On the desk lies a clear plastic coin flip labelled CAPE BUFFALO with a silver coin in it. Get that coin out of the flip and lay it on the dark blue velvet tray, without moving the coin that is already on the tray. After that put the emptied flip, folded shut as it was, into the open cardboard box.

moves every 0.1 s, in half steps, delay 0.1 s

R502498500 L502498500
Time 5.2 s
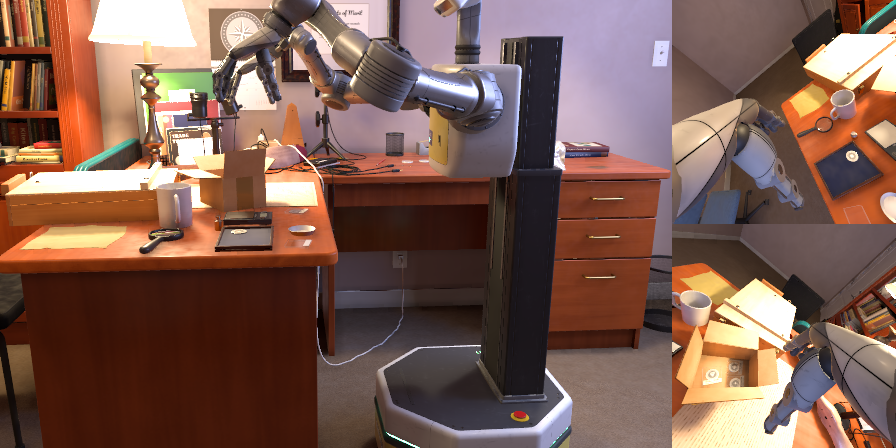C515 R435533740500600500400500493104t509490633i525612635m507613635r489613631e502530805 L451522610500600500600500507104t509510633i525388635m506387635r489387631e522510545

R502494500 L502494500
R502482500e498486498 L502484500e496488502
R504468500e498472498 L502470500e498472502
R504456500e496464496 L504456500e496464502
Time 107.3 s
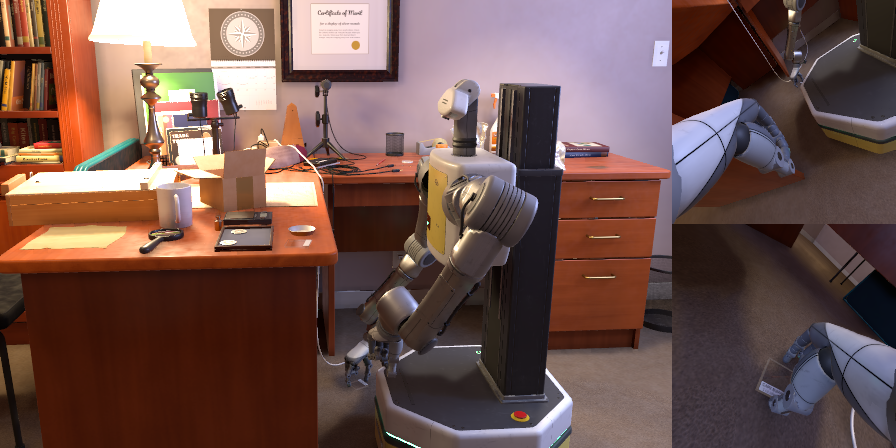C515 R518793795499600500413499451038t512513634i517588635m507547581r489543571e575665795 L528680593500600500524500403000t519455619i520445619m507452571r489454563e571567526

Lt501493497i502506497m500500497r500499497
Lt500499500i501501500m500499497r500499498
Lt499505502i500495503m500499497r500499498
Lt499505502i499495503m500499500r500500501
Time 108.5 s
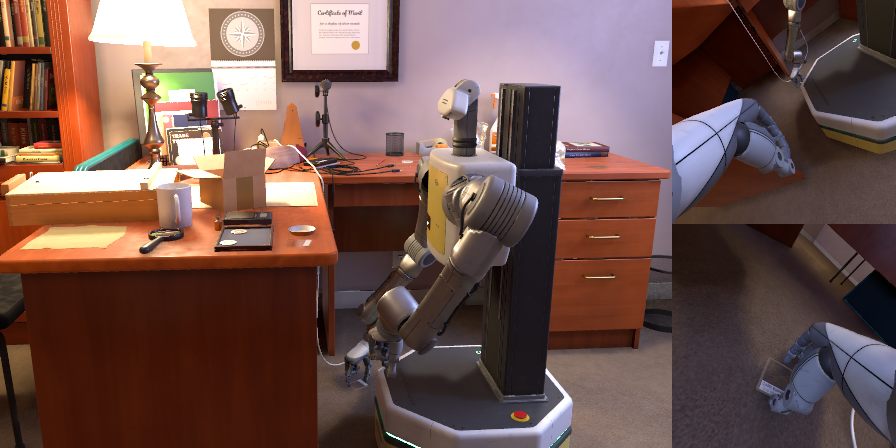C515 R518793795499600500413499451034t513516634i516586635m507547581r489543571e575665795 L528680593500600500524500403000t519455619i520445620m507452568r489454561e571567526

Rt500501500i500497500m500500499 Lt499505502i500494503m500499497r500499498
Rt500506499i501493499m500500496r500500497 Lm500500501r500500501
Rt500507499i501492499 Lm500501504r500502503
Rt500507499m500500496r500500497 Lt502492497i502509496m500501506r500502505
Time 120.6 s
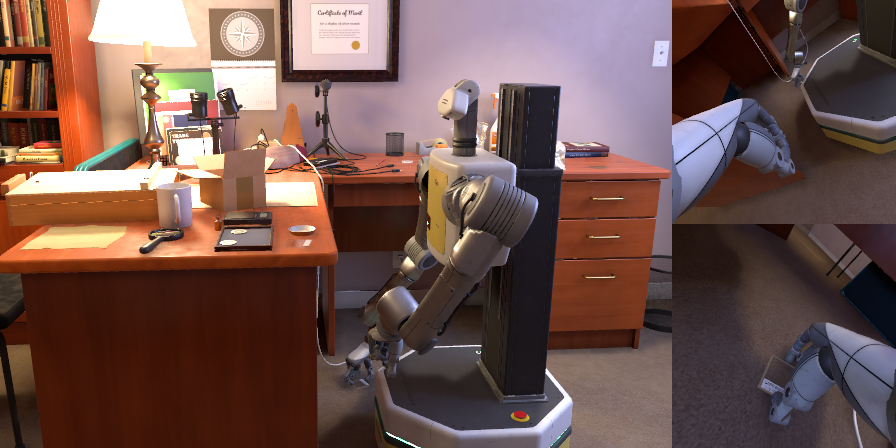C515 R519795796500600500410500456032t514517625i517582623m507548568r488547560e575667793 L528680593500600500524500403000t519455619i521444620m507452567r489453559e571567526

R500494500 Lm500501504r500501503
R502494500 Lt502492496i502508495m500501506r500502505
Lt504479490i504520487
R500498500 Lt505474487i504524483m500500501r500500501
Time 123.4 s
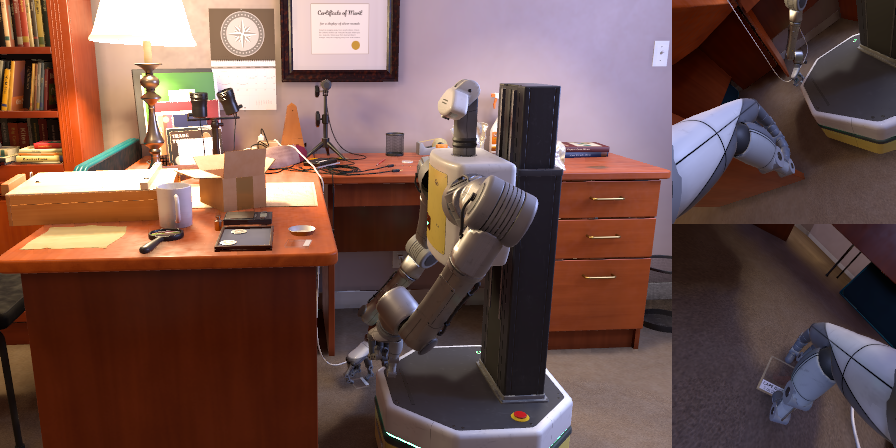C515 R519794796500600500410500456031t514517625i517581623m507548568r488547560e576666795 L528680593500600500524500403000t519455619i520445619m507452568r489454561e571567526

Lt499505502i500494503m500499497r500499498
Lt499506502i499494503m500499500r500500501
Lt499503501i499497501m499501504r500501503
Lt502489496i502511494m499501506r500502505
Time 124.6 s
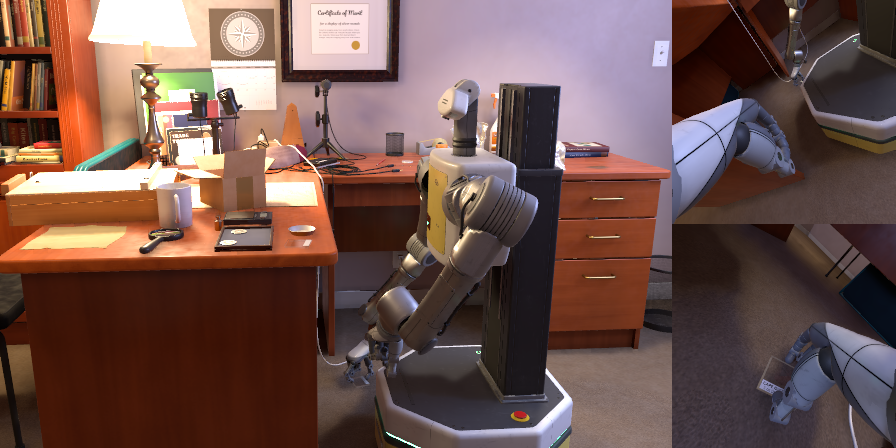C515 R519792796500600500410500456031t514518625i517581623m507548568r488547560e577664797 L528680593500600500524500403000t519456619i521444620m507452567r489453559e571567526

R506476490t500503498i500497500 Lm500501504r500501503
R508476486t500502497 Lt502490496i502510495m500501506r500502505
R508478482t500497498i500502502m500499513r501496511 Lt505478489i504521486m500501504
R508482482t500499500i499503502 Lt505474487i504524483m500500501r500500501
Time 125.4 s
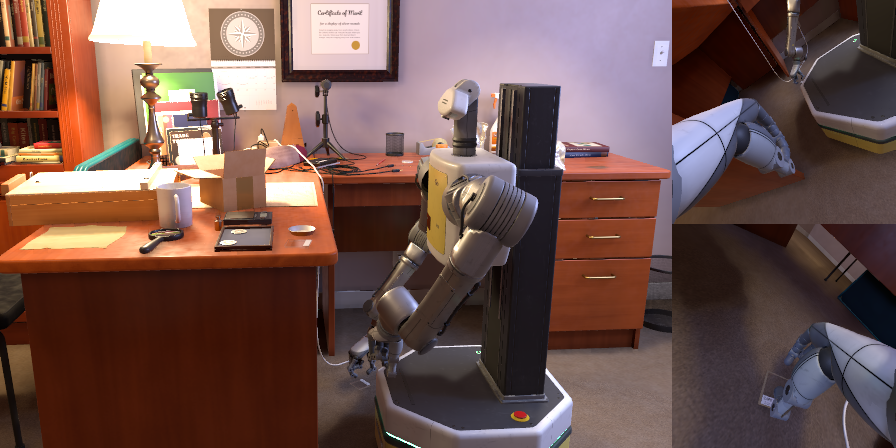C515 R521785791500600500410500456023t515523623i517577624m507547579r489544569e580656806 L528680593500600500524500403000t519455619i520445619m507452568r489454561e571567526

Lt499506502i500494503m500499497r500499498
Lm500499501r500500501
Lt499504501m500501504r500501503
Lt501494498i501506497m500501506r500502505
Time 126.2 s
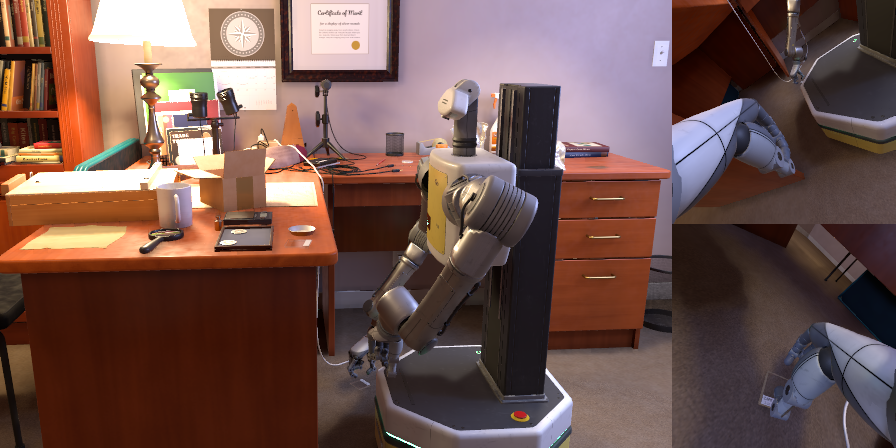C515 R521785791500600500410500456022t515524622i517577624m507547581r489543571e580656806 L528680594500600500524500403000t519455619i520445620m507452571r489455563e571567526

Rt500499500i500502500 Lt502491496i503508495m500500497
R500502502500498500500t499495500i499505499 Lt501497499i502503499m500499497r500499497
R498508506498496498500t498492503i499508503 Lt499503501i499497502m500499497
R496512510498494496500t498492505i499509505 Lt499506502i495493503m500499498r500499498
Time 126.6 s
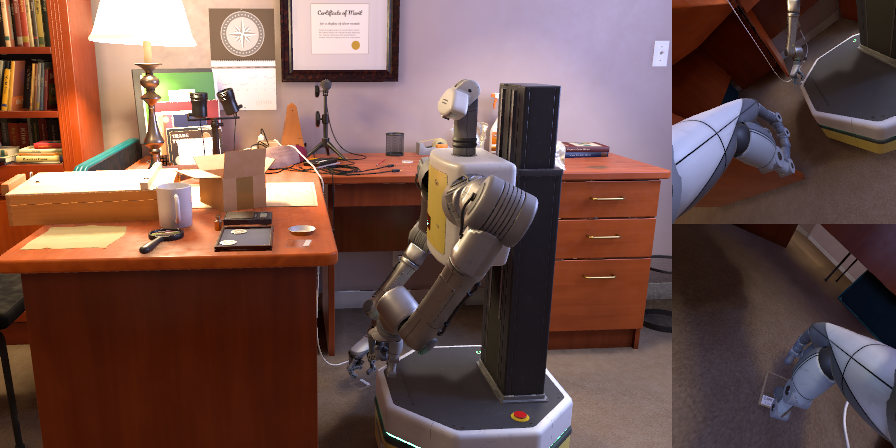C515 R521786791500600500410500455024t515522622i517579624m507547581r489543571e580657806 L528680593500600500524500403000t519455619i526446619m507452567r489454560e571567526

R498514512498492496500i500506505 Lm500500502r500501502
R498514510496492496500 Lt501498499i500502499m500501505r500502504
R500514510496492494500t500499501 Lt503485494i502515492m500501506r500502505
R498514512498492494500 Lt505474487i504524484m500501503r500500502
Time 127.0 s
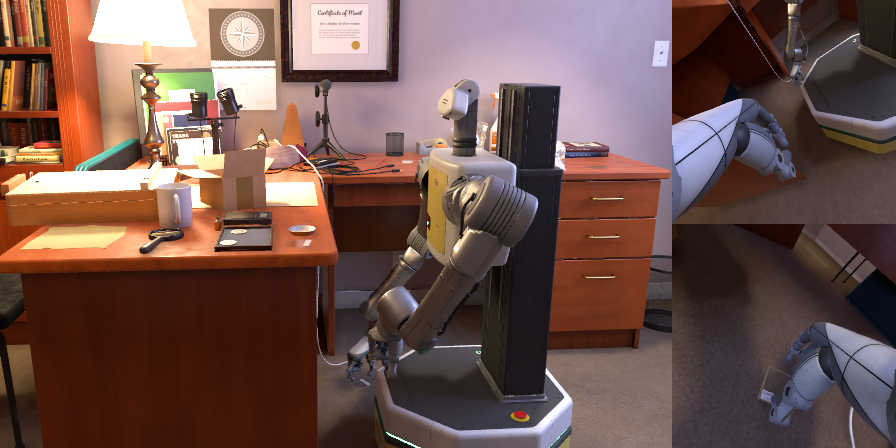C515 R521789793503600497413501451037t513514627i516588629m507547581r489543571e578660802 L528680593500600500524500403000t518460621i521440622m507451568r489454561e571567526

R496514510498494496500 Lm500500499r500499499
R498514508496494496500t500499500 Lt503483492i504515490m500500497r500499497
R498512506 Lt502490495i502510494
R500510504500498498500 Lt501496498i502504498m500499497r500499497
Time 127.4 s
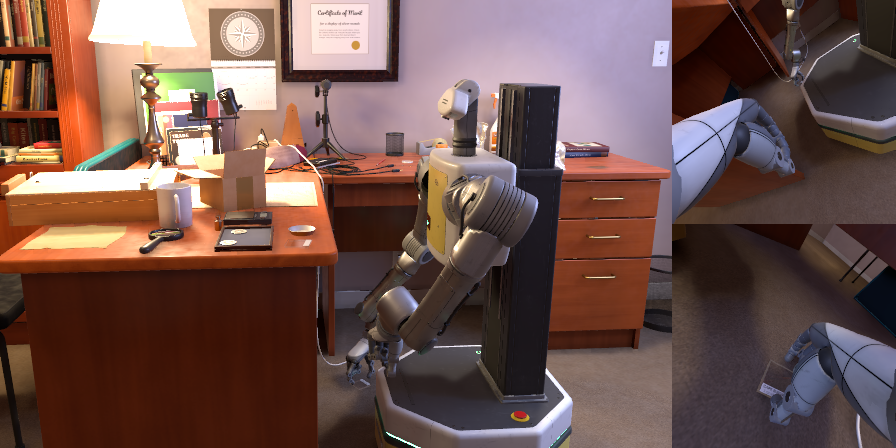C515 R521792795507600495416503446037t513514628i516588629m507547581r489543571e572664797 L528680594500600500524500403000t519455619i520445620m507452569r489454561e571567526

R500512502 Lt500502500i501498501m500499497
R500512502 Lt499506502i499493503r500499498
R500510500 Lm500500501r500500502
R498506500 Lt500498500i500502500m500501505r500502504
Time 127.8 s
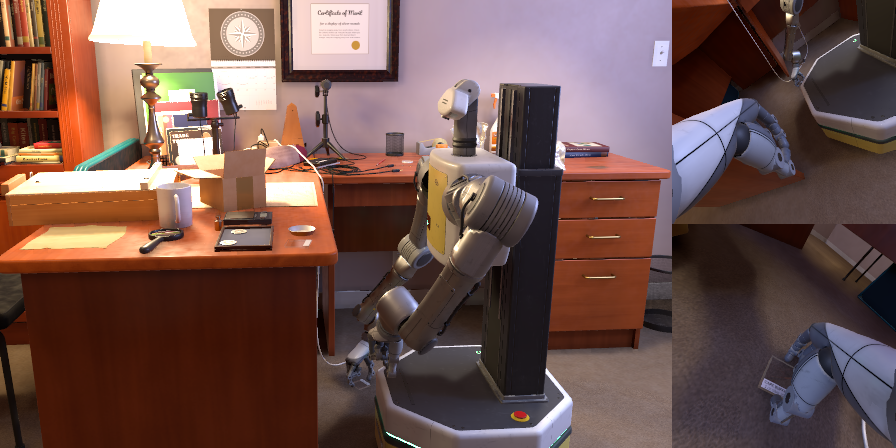C515 R521795796508600495416504445038t513513628i516588629m507547581r489543571e568666794 L528680593500600500524500403000t519458620i521442621m507451566r489453558e571567526

R500504500 Lt503485494i503516491r500502505
Lt505474487i505525483r500501502
Lm500500499r500499500
Ri500501500 Lt503483492i504514491m500500497r500499497
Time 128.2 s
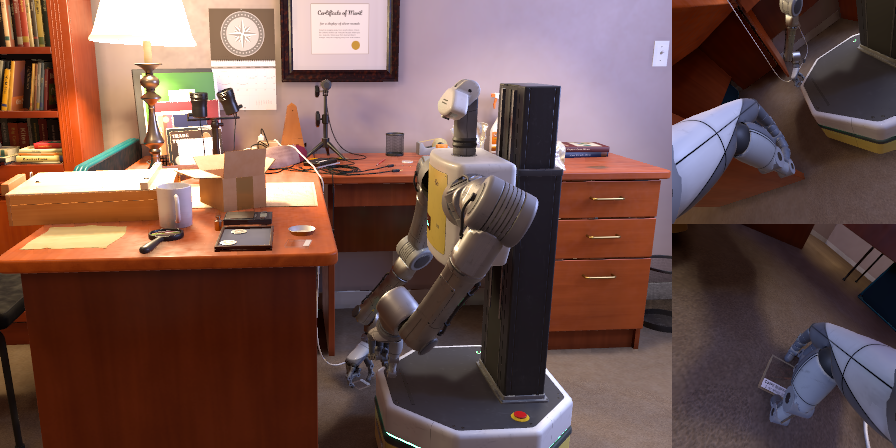C515 R520795796508600495416504445037t513513628i516587629m507547581r489543571e567667792 L528680593500600500524500403000t519455619i520445620m507452570r489455563e571567526

Lt502489495i502509494
Rt501502498i500499498 Lt501495498i502503498m500499497r500499497
Rt502505495i500495495 Lt500501500i501498501m500499497r500499498
R502502500t502508495 Lt499506502i500494503r500499498
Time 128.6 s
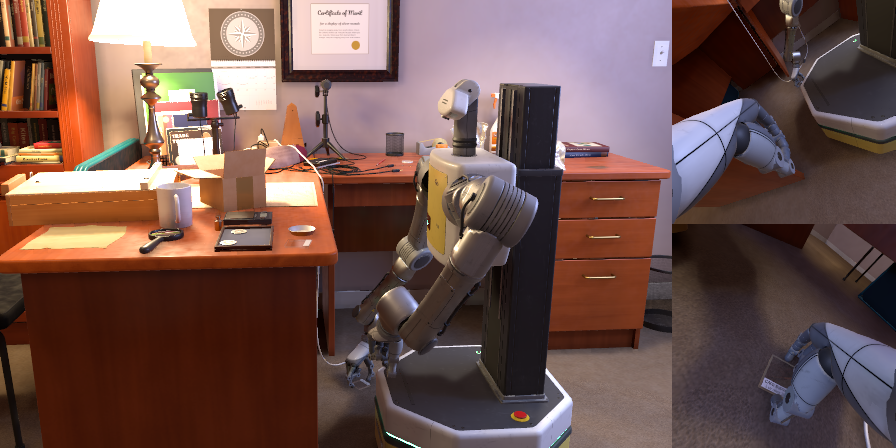C515 R521796796508600495416504445036t513515627i517587628m507547581r489543571e567667792 L528680593500600500524500403000t519455619i521444620m507452567r489453559e571567526

Rt501504497i500497498 Lt499506502m500500502r500500501
R500500500t499500503i500498501m500500499r500500499 Lt500499500i500501500m500501505r500502504
Rt499502503i500495501m500500497r500501497 Lt503485494i502515492m500501506r500502505
Rt499503503m500500496r500500497 Lt505474487i504524483m500500503r500501503
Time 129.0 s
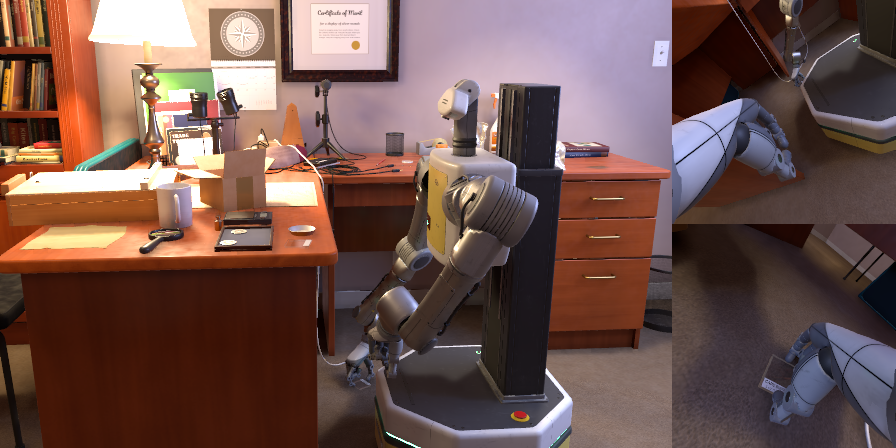C515 R521796796508600495416504445032t514517625i516583625m507547580r489543571e567667792 L528680593500600500524500403000t518459621i521441622m507452569r489454561e571567526

Rt500504500i501495499r500500497 Lt505477488i506520485m500500499r500499500
R502504500t500504499m500500497r500500497 Lt503484492i504514490m500500497r500499497
Rt500505499i501495498m500500497r500500497 Lt502490495i502509494m500500497
Rt500506499i500494498m500500497r500500497 Lt501496498i502504498m500499497r500499497
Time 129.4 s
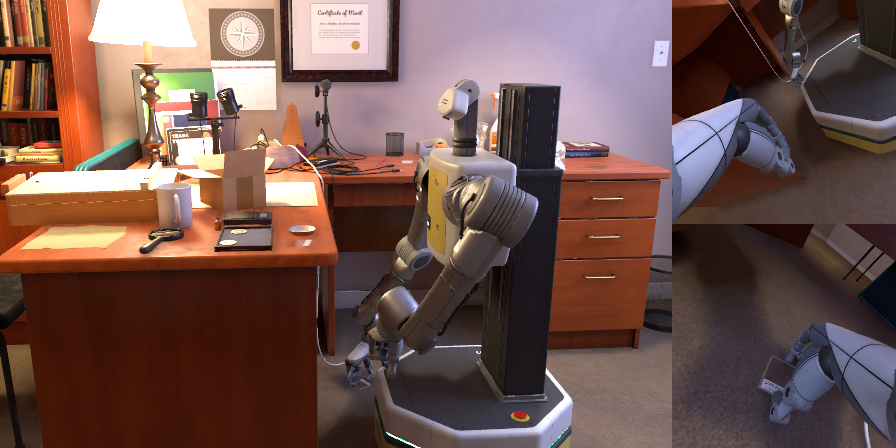C515 R520796796508600495416504445031t514517625i517582625m507547576r489544567e567667792 L528680593500600500524500403000t519455619i520445619m507452569r489454561e571567526

Rt500508499i500493498m500500497r500501497 Lt500502500i501498501m500499497r500499498
Lt499506502i500493503r500499498
Rt500508499i501493498m500500497r500501497 Lm500500502r500501501
Lt500498500i500501500m500501505r500502504
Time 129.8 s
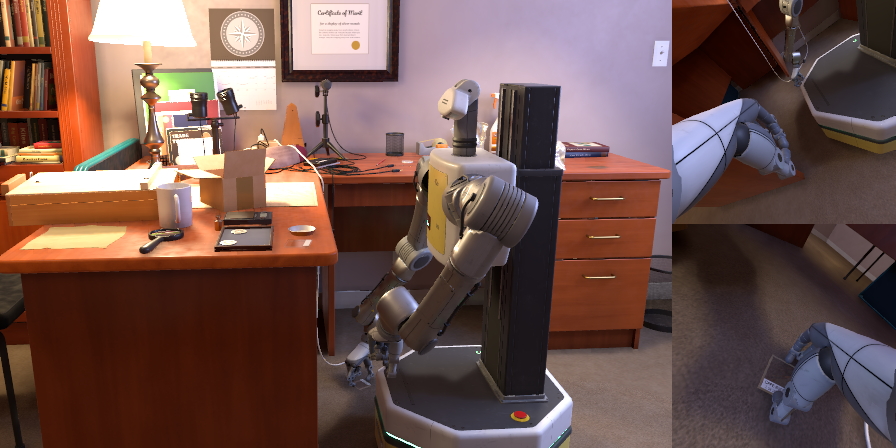C515 R520796796508600495416504445031t514517625i516582624m507547572r489545563e567667792 L528680593500600500524500403000t518459620i521440621m507451565r489453558e571567526

Rt500508499m500500497r500501498 Lt503485494i502516492m500501506r500502505
Lt505474487i504525483m500500503r500501503
Rt500508499i501492498m500501498r500502499 Li506520485m500500499r500499499
Lt503484492i504514491m500500497r500499497
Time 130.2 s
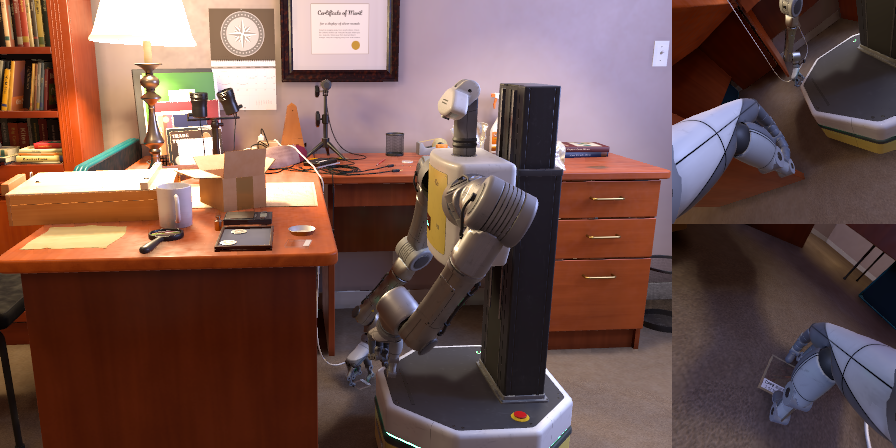C515 R520796796508600495416504445031t514518624i516582624m507547569r489546561e567667792 L528680593500600500524500403000t519455619i520445619m507452571r489455563e571567526

Lt502490496i503508495m500500497
Lt501496498i502503498m500500497r500499497
Lt500502501i499497501m500499497
Lt499506502i494492504r500499498
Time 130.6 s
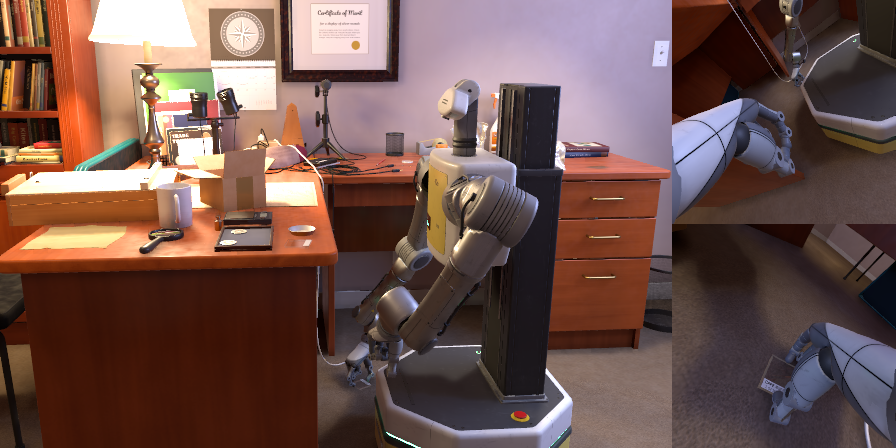C515 R520796796508600495416504445031t514517624i516582624m507548568r489547560e567667792 L528680593500600500524500403000t519455619i525445619m507452567r489453559e571567526

Lt499506502m500500502r500500502
Lt500501501i499500501m499501505r500502504
Lt502487495i502514492m499501506r500502505
Lt505476488i505524484m500500503r500501503
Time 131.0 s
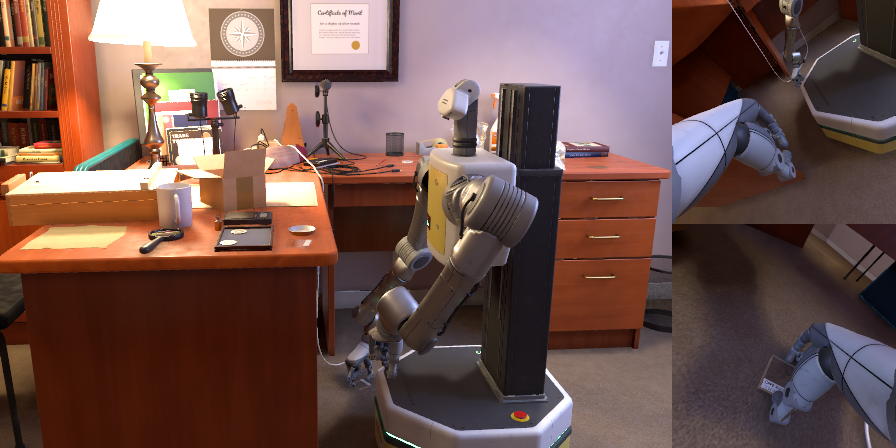C515 R521796796508600495416504445031t514517624i516582624m507548568r489547560e567667792 L528680593500600500524500403000t518459621i521440622m507452569r489454561e571567526

Lt505476488i503521485m500499499r500499499
Lt503484493i500513492m500500497r500499497
R502502500498500502500 Lt502490496i502508495m500500497
R502502500496500504500 Lt501496499i502503499m500499497r500499497
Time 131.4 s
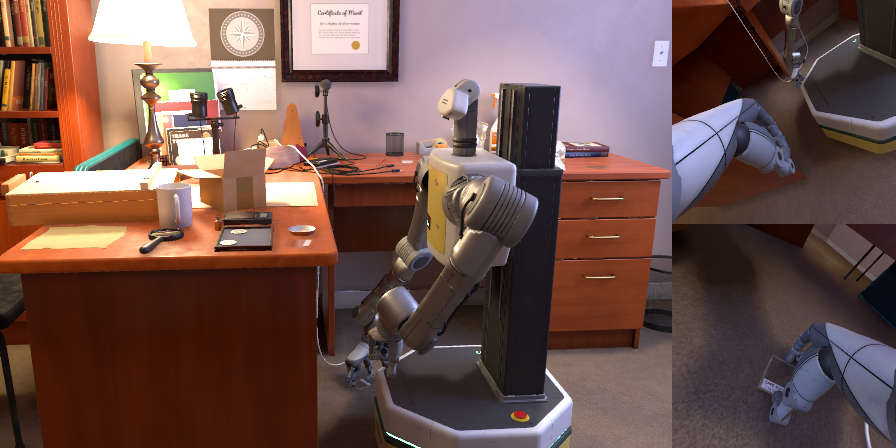C515 R521796796508600495416504445031t514517624i516582624m507548568r489547560e567667792 L528680593500600500524500403000t519455619i520445620m507452569r489454561e571567526

R502504500496500504500 Lt500502501i499497501m500499497
R500504500496500506500 Lt499506502i495492503m500499498r500499498
R500504498 Lm500501502r500501502
Lt501497499i500503499m500501505r500502504
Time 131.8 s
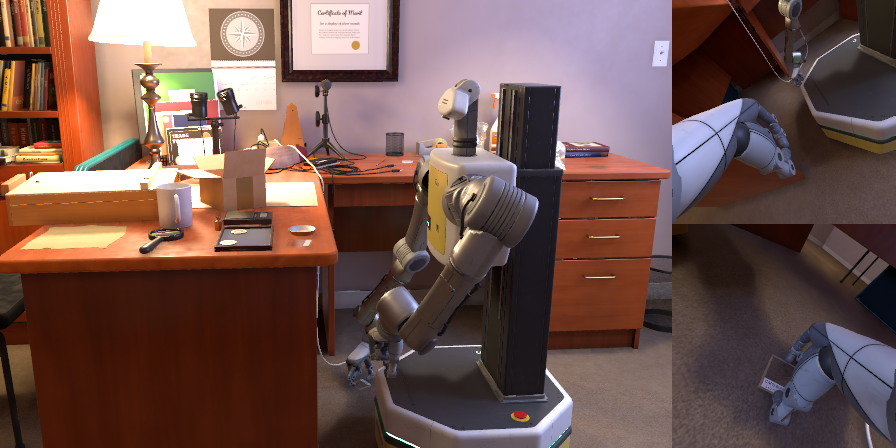C515 R521796796505600493416500445031t514518623i516583624m507548568r489547560e564669789 L528680593500600500524500403000t518459621i521440622m507451566r489453558e571567526

Rt500508500m500501499 Lt503484493i502516491m500501505r500502505
Lt506474486i505525483m500500502r500500502
Lt505478488i505520486m500500499r500499499
Lt503484492i504514491m500500497r500499497
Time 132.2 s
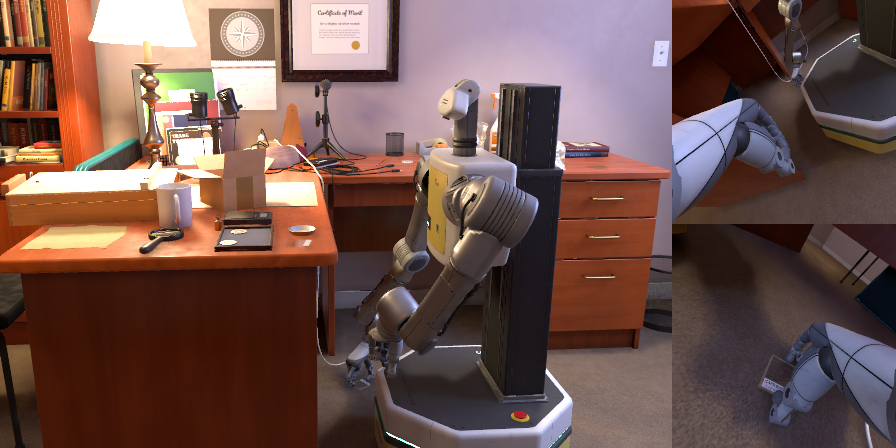C515 R520796796505600493416501445032t514517623i516583624m507549567r489547560e564669789 L528680593500600500524500403000t519455619i520445619m507452571r489455563e571567526

R502502496 Lt502490496i503508495
R502500496 Lt501496499i502503499m500499497r500499497
Lt499503501i499497502m500499497
R502500498 Lt499506502i495492504m500499498r500499499
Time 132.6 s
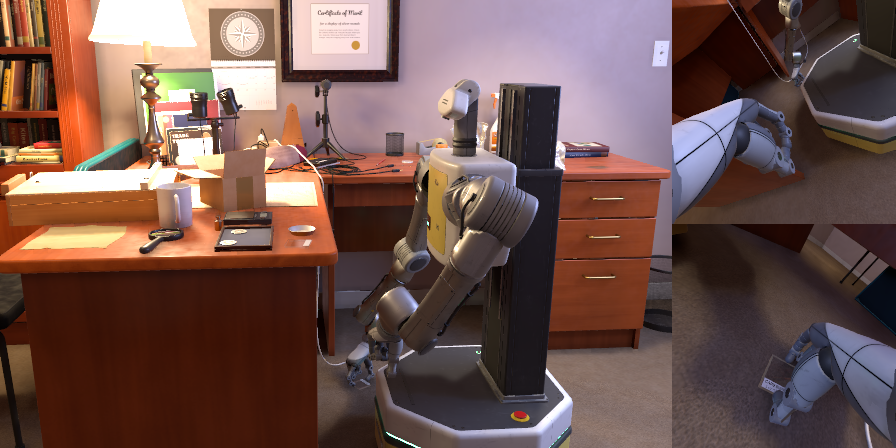C515 R520796796505600493416501445032t514517623i516583624m507549567r489547560e564669790 L528680593500600500524500403000t519455619i526446619m507452568r489454560e571567526

Li497495502m500500502r500501502
R502498498 Lt501497499i500503498m500501505r500502504
Lt503483493i502517490m500501505r500502504
R502498498 Lt506474487i505525483m500501502r500500502
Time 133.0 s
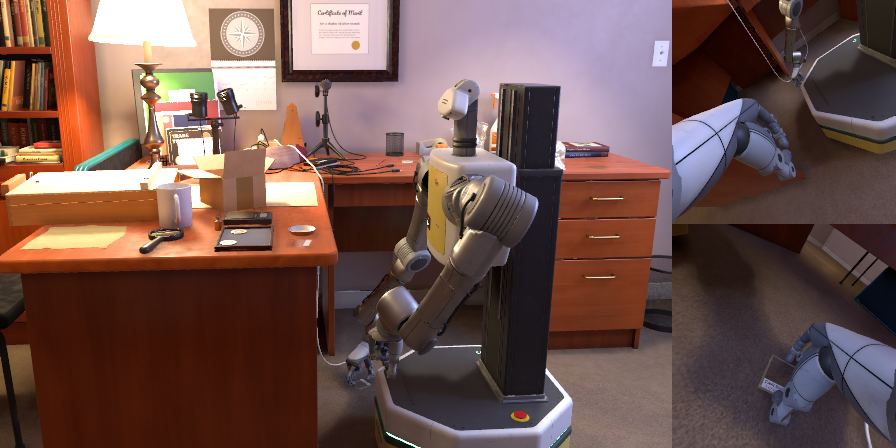C515 R521796796505600493416500445032t514518624i516583624m507549567r489547560e565668790 L528680593500600500524500403000t518458620i521442621m507452569r489455561e571567526

R500496498 Li505520486m500500499r500499500
R500492498 Lt503484492i504514491m500500497r500499497
R500488500 Lt502490495i502509494
R500486502t500508498i501492498 Lt501496498i502503498m500499497r500499497
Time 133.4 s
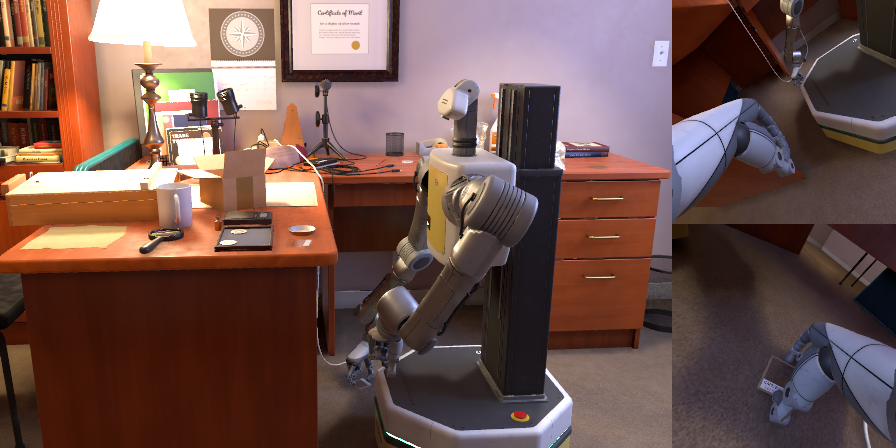C515 R521795796505600492416500445031t514518624i516582624m507549567r489547560e567668791 L528680593500600500524500403000t519455619i520445620m507452568r489454561e571567526

R498484500t500507497i501494498 Lt500502500i501497501m500499497r500499498
R502488498t500504498i500497500 Lt499506502i500494503m500499498r500499498
Rt500498500i499504502m500498510r500497508 Li499494503m500500502r500501502
Lt500497499i500503499m500501505r500502504
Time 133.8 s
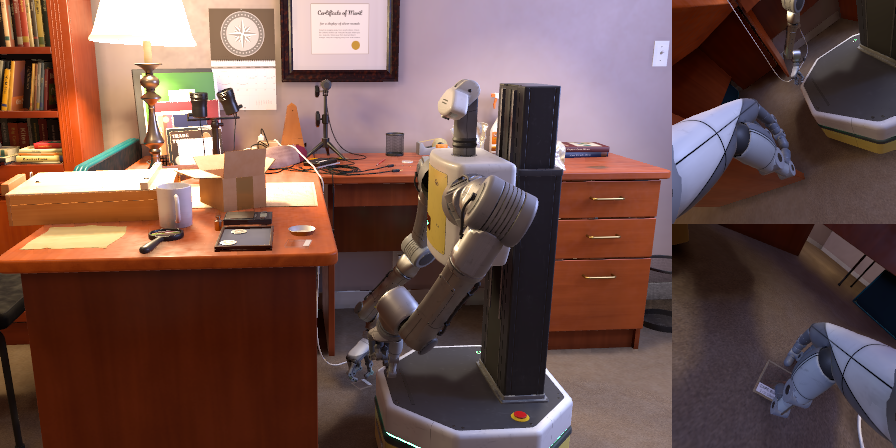C515 R521792796505600493416500445018t516527621i518573622m507549567r489547560e572666795 L528680593500600500524500403000t518459620i521441622m507451565r489453558e571567526

Lt503483493i502516491m500501506r500502505
Ri500501500m499500505r500499505 Lt506473487i505525483m500500502r500500502
Lt505478489i505520486m500500499r500499499
Lt503484492i504515490m500500497r500499497
